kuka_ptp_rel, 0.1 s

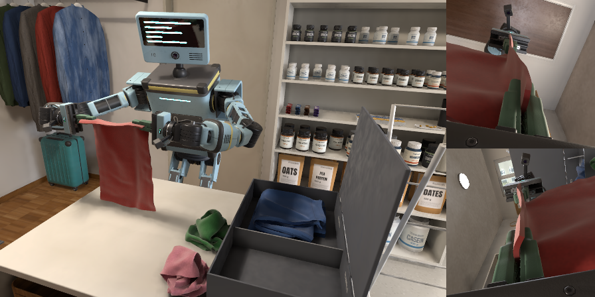R joints 92 37 -57 73 -27 62 15, 602 -111 1174, 1 100 5, 0 5 -100, 3. L joints 97 35 -63 71 -21 59 13, 606 83 1184, 0 -100 7, 2 7 100, 3. Torso joints 444. Base. Camera 1453 667 1467, -90 -28 -35, -31 95 4

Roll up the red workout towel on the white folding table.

R: PTP_REL {A1 0.65, A2 -0.04, A3 -1.41, A4 -0.84, A5 1.44, A6 0.08, A7 3.06}
R: GRIP(0.0)
L: PTP_REL {A1 0.28, A2 -0.26, A3 -0.69, A4 -0.78, A5 0.96, A6 0.13, A7 3.41}
L: GRIP(0.2)
